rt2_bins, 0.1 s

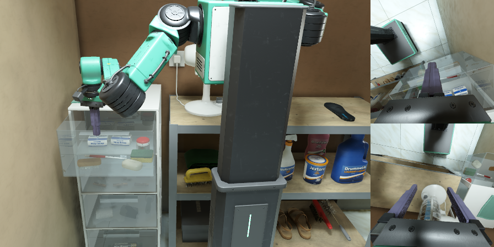R 386 -49 1126, 0 0 -100, 0 100 0, 80. L 200 455 888, -2 -1 -100, 34 94 -1, 0. Camera -829 289 1350, 91 -13 -39, -13 -99 3

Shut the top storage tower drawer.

0 128 128 128 128 128 128 0 130 128 112 128 128 128 255
